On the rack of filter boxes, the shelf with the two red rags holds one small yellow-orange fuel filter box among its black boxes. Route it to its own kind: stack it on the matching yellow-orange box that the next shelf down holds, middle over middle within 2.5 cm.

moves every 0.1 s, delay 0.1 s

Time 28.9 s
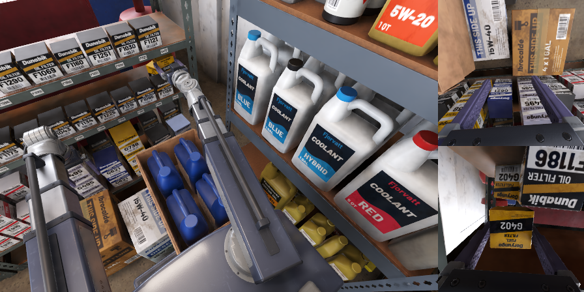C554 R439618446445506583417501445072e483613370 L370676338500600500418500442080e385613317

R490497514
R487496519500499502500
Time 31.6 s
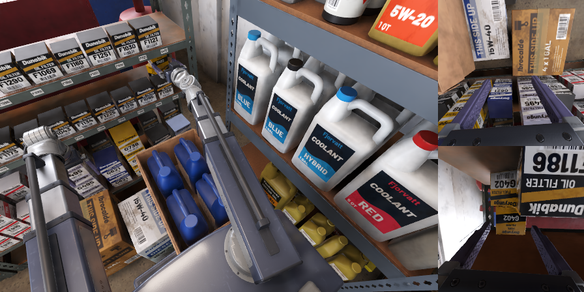C554 R439621446443512581418494443080e485613370 L370676338500600500418500442080e385613317

R526499463
R526499462
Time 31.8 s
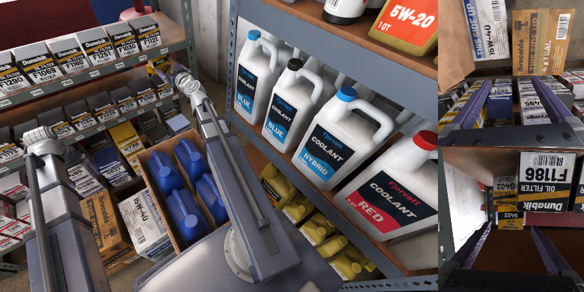C554 R443621440443512581418494443080e487613366 L370676338500600500418500442080e385613317

R519499471
R509499486
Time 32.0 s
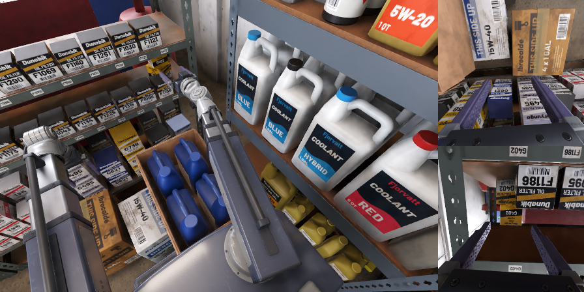C554 R449621432443512581418494443080e492613358 L370676338500600500418500442080e385613317

hold
hold
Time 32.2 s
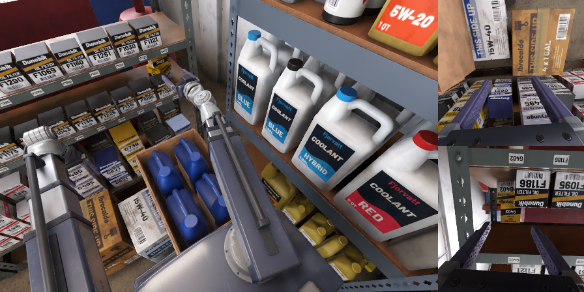C554 R451621428443512581418494443080e495613354 L370676338500600500418500442080e385613317

hold
hold
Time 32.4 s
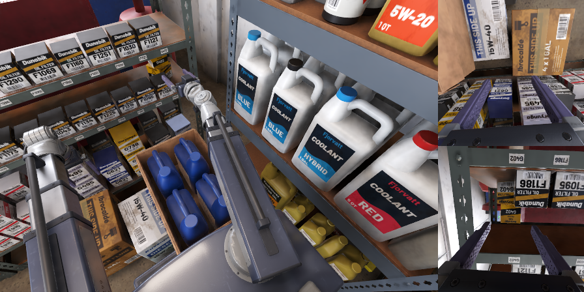C554 R451621429443512581418494443080e494613354 L370676338500600500418500442080e385613317

hold
hold
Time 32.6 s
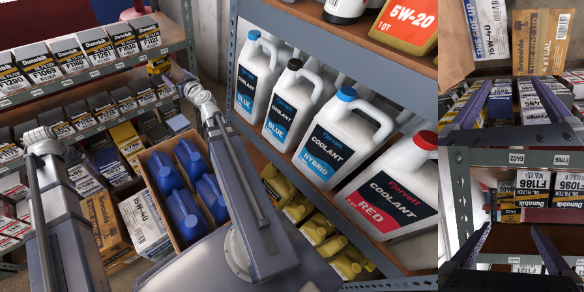C554 R451621429443512581418494443080e494613354 L370676338500600500418500442080e385613317

hold
hold
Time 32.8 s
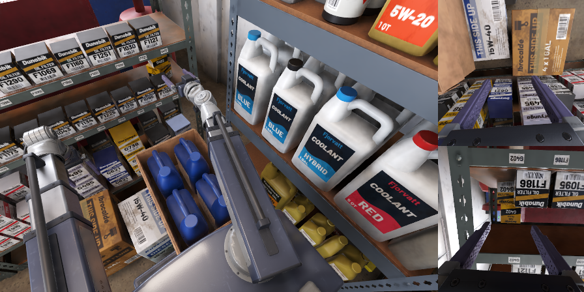C554 R451621429443512581418494443080e494613354 L370676338500600500418500442080e385613317

hold
hold
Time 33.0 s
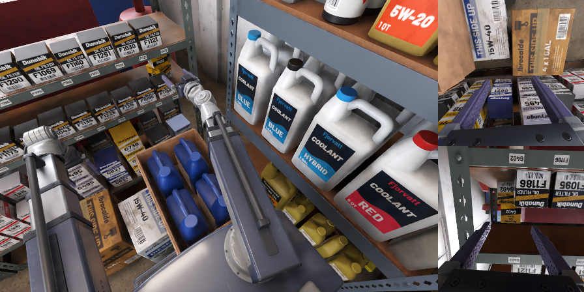C554 R451621429443512581418494443080e494613354 L370676338500600500418500442080e385613317

done
